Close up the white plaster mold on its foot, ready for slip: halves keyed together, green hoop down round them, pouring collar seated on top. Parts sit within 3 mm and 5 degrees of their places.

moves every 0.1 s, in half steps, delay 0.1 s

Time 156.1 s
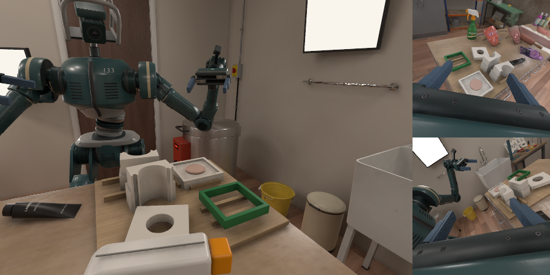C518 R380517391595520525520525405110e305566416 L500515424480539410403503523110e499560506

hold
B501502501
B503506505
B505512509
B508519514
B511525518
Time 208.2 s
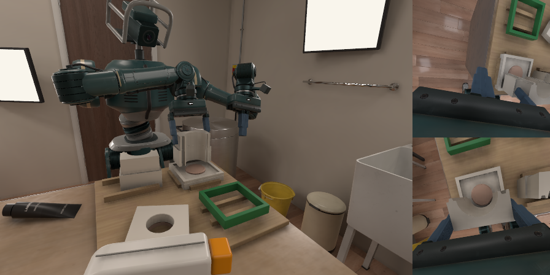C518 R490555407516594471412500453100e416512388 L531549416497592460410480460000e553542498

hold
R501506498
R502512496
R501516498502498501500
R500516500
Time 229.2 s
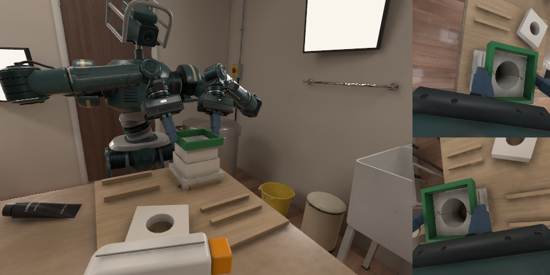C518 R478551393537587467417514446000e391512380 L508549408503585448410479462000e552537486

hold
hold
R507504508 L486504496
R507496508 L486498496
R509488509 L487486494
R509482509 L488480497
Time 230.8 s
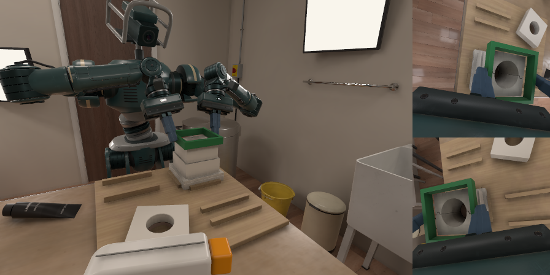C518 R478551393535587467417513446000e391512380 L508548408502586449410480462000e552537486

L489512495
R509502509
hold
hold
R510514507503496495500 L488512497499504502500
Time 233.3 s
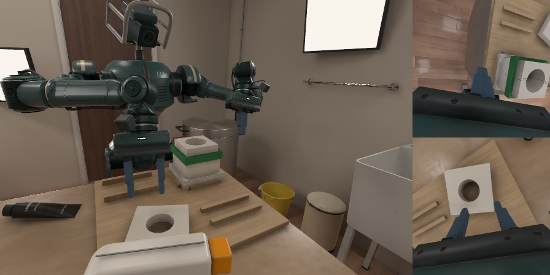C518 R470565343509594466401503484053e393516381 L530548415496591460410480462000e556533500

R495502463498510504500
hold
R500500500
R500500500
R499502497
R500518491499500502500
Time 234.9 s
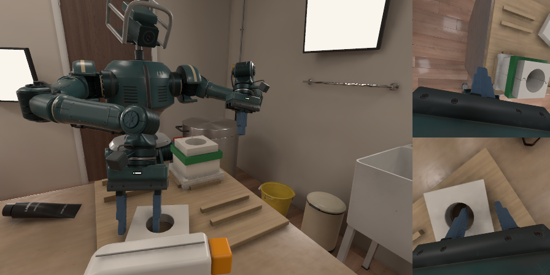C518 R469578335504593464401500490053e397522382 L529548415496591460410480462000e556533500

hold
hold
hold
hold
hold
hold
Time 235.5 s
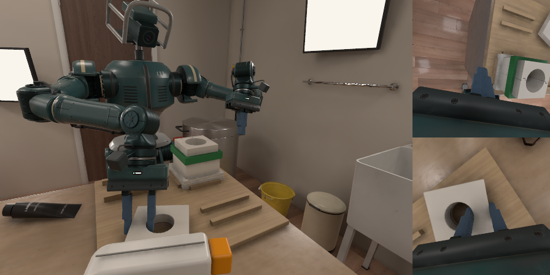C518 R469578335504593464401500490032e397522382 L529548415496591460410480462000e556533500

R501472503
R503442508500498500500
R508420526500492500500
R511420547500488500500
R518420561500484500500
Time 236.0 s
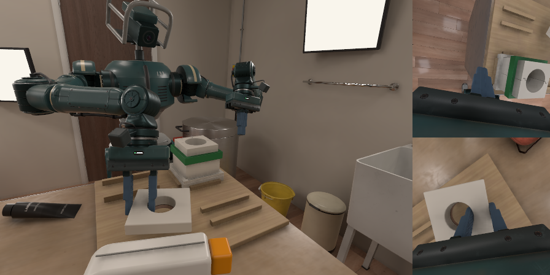C518 R470565340505593464401500485032e396516381 L530548415496591460410480462000e556533500

R521420569501484498500
R521424574501484498500
R520430580500484500500
R523446588500482500500
R526460596500482500500e511474505
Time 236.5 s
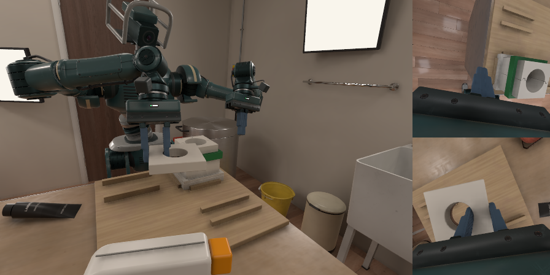C518 R475546360511593465405500470032e396507382 L530548415496591460410480462000e556533500

R528478601502482501500e519480507
R528490601502484501500
R527502599503484499500
R524502591501486498500
R521504583500486500500
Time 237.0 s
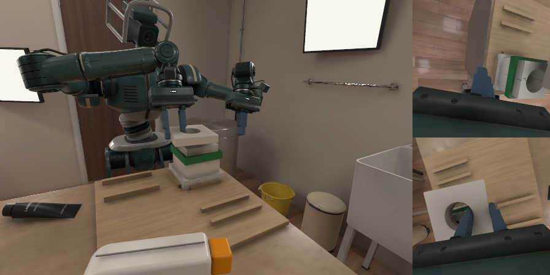C518 R482544385516593467410500456032e402504384 L530548415496591460410480462000e556533501

R520506571500488500500
R513510544
R504512515501498498500
R500508500
hold
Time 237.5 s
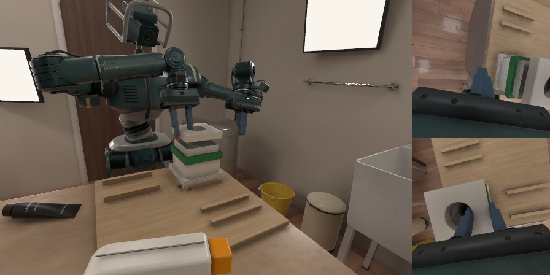C518 R485546395517593468413500451032e407505385 L529548415496591460410480462000e556533501

hold
hold
R497506501501498498500
R497512501
R498514499501500498500
R500514500
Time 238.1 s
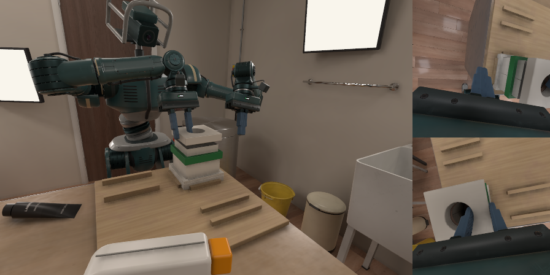C518 R484549395518593469413500450032e406507385 L529548415496591460410480462000e556533501

R500514500
R500512500
R500506500
hold
hold
R499502502500500500518
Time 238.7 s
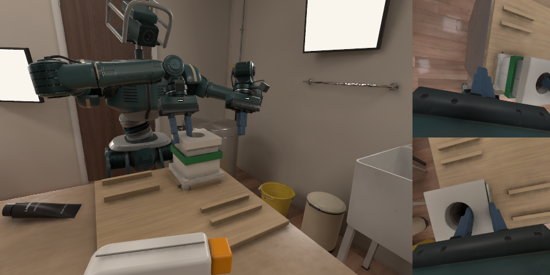C518 R484551395518593469413501451032e406508384 L530548415496591460410480462000e556533501

hold
R500502500
hold
hold
hold
R499488502 L503496504500500500540
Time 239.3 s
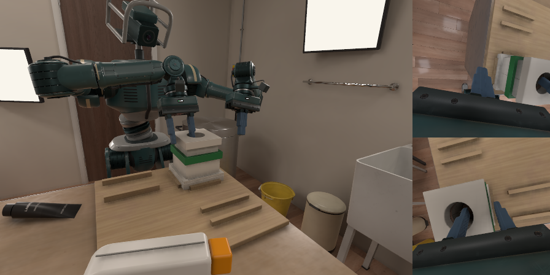C518 R484551395518593469413501451050e406508384 L529548415496591460410480462000e556533501

R497464505 L507490510500500500540
R493444506500500500540 L510484516500500500540
R486436507500500500540 L514478522500500500540
R467444500500500500540 L517476526500500500540
R441458494500500500540 L518474528500500500540
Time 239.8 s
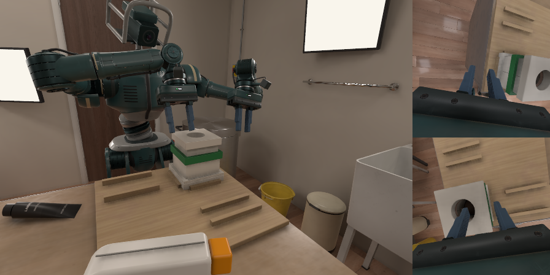C518 R482540396519593469413501451050e403502384 L532545419497591460410480462035e557531505

R419468489500500500540 L516474527500500500540
R412472485500500500540e410470489 L515476525501500498540
R420478487500500500540e414468495 L513482519501500498540
R436482490502500501536e433484497 L508486515500500500540
R460490495e461494499 L505492509500500500535
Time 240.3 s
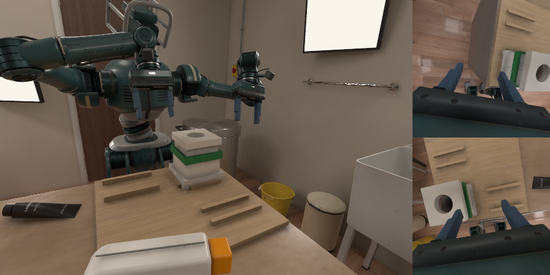C518 R462532393519593468413501451087e383497382 L536539425497591460410480462080e558528510

R484496497e483500499
L502500501
hold
R500500500
hold
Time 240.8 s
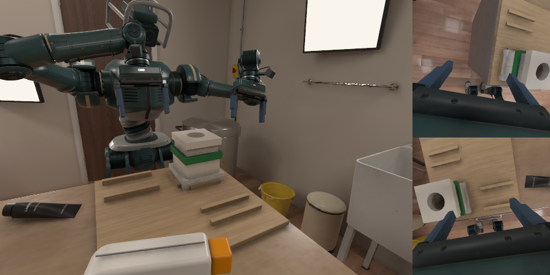C518 R459531393519593469413501450110e381497382 L536538426497591460410480462110e558527510

hold
hold
hold
hold
hold
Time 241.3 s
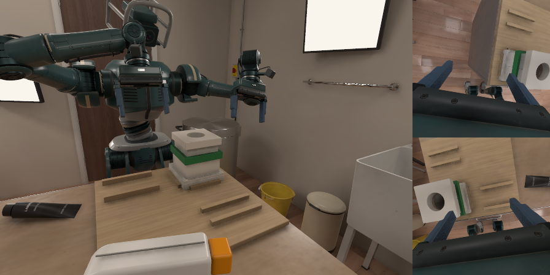C518 R459531393519593469413501451110e381497382 L536538426497591460410480462110e558527510

hold
hold
hold
hold
hold
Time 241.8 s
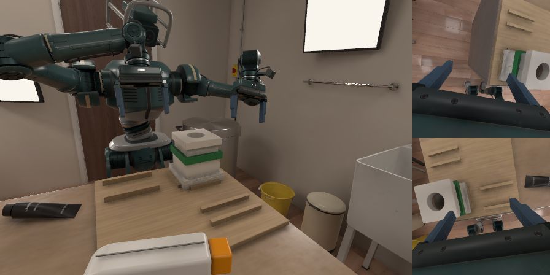C518 R459531393519593469413501451110e381497382 L536538426497591460410480462110e558527510

done
